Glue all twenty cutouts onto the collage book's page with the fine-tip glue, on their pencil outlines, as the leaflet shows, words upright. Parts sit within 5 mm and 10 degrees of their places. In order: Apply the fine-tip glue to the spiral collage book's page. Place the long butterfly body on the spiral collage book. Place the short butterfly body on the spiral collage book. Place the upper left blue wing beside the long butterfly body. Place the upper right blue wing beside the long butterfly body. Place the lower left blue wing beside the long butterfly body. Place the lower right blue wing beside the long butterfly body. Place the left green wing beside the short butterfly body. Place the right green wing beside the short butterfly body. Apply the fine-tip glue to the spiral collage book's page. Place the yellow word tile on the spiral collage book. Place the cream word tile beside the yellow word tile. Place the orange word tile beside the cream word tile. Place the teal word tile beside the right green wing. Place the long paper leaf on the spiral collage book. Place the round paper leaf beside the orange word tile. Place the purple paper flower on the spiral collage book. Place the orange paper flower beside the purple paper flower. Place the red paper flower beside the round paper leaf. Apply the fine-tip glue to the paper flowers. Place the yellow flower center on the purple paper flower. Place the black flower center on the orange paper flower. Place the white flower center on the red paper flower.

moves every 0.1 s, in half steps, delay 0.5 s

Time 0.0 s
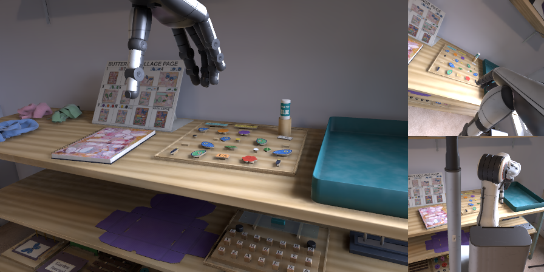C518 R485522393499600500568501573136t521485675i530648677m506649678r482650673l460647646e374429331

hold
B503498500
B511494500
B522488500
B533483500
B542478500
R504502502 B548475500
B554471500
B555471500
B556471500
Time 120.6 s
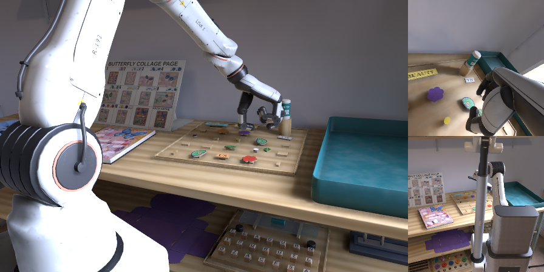C518 R546577484499600500599501513021t524537655i524597656m509562605r486557593l469556585e467467394

R500512504501500498500
R499526506
R499536506
R499538502
R499528497
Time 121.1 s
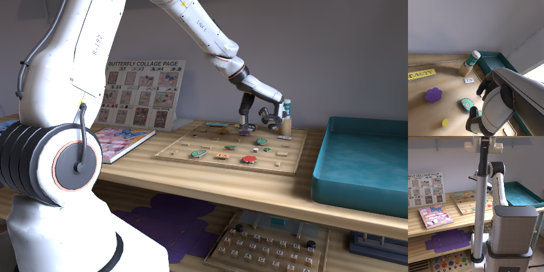C518 R547577484500600500599500513021t524537655i524597656m509562605r486557593l469556585e467467395

R499518497
hold
hold
hold
Rt500503500i500497500
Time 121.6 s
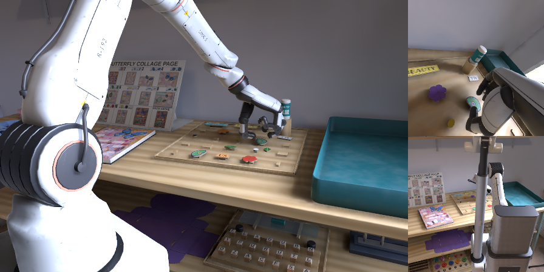C518 R546586486500600500599500513021t524537655i524597656m509562605r486557593l469556585e469470398

Rt500505500i500495500
hold
Ri500495500
Rt500502500i500495500
Ri500495500
Rt500499499i500499499l501500499
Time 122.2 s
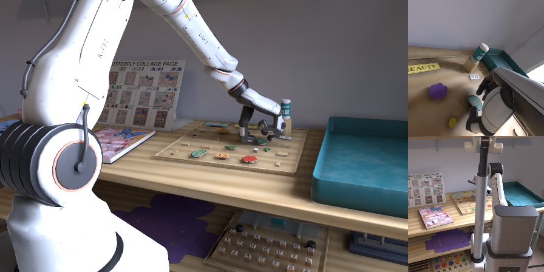C518 R546587486500600500599500513019t524538655i524595656m509562605r486557593l469556585e469470399

Rt501502498i501497498m500500496r500500496l501500496
hold
Rt501505499i501495499m500500495r500500496l501501496
Rm500500495r500500496l501501496
Rr500500496
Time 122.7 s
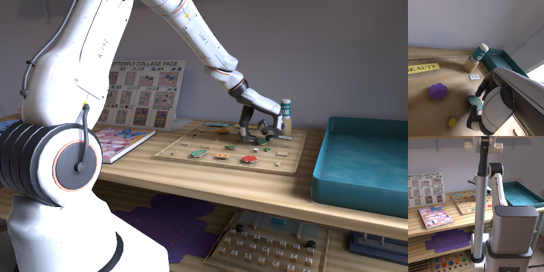C518 R547587486500600500599500513014t524541655i524590657m509562605r486557593l469556585e469470399

Rm500500496r500501496l500501497
Rm500500496r500501496l500501497
R499486497
R494472499m500500496r500501496l500501497
R470466497i501495498m500501496l500501497
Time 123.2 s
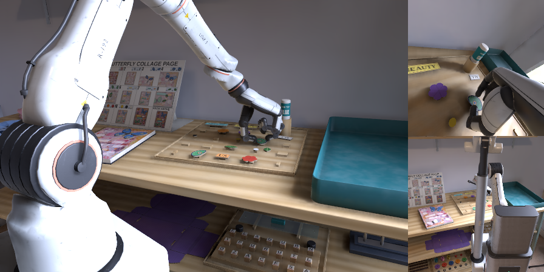C518 R547587486500600500599500513014t525540655i525590657m509562598r486557588l470557579e469470399

R442472498498498499500
R418478497498494499500m500502498r499502498
R402482497500494500500
R393484497500494500500
R392488499499494502500
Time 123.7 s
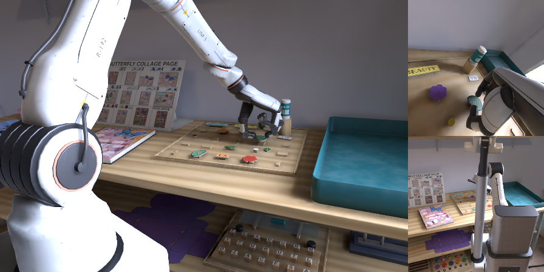C518 R545583486500600500599500513014t525540655i525590657m509562592r486558582l470558574e468469398

R392492499498494504500
R392494499498494504500
R390494498499494502500
R391494496499494502500
R388496497500494504500
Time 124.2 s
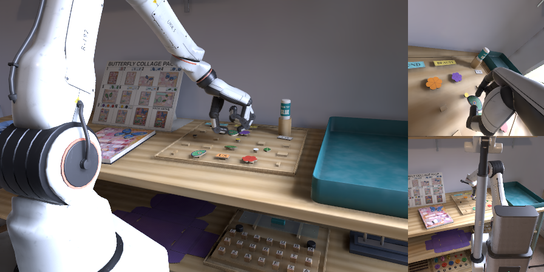C518 R521578485502600500598498518015t525540655i525590657m509564590r486560580l469559573e458463391

R390498498500494504500
R390498498498494504500
R390498498498492504500
R392498499498492504500
R392500499498494504500
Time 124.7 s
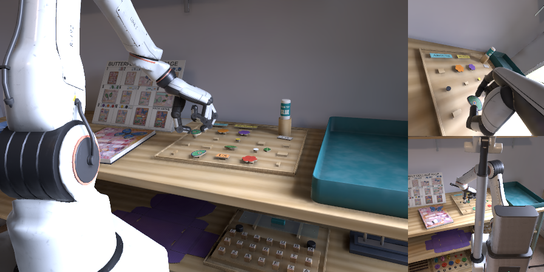C518 R491577485503600500597497523015t525540655i525590657m509564590r486560580l469559573e448460385

R390502498498494504500
R392502499498494504500
R390502498500494504500
R390504498500494504500
R392504499498494504500
